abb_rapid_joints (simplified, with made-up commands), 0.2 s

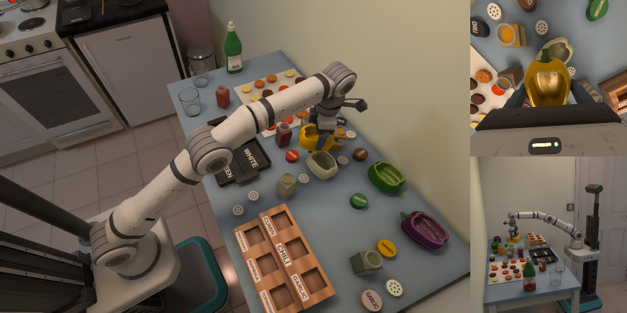R joints 1 52 35 0 93 33, 765 -10 168, 0 -1 -100, -56 -83 1, 84. Torso joints 520. Base. Camera 331 -338 787, 21 52 -83, 88 -46 -7
MoveAbsJ [0.7,51.8,35.3,-0.4,93.1,33.0], v10, fine, tool0;
g_MoveTo 84.2;
Set_torso [520.1];
Set_base [0.0,0.0,0.0];

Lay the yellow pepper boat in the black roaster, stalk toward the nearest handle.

MoveAbsJ [-1.4,53.8,30.8,-0.2,95.5,25.1], v150, fine, tool0;
g_MoveTo 82.0;
